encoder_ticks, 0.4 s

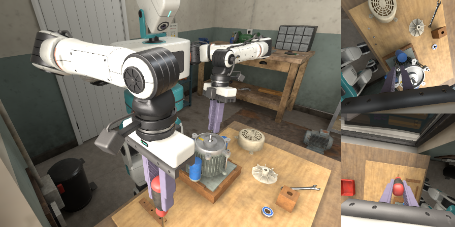R joints 120 31 -124 58 -60 90 99, 583 -299 260, 0 0 -100, -98 -18 0, 29. L joints 100 34 -90 118 94 -80 -13, 394 56 186, 12 -17 -98, 98 -12 14, 18. Torso joints 390. Base. Camera 808 -420 597, -73 49 -49, 57 82 -2
3408,2396,642,2707,1370,3068,3180,29,3185,2433,1023,3393,3117,1133,1900,18,390,0,0,2048

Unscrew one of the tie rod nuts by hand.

3409,2395,643,2706,1370,3070,3180,0,3183,2432,1027,3394,3114,1128,1328,18,389,0,0,2048
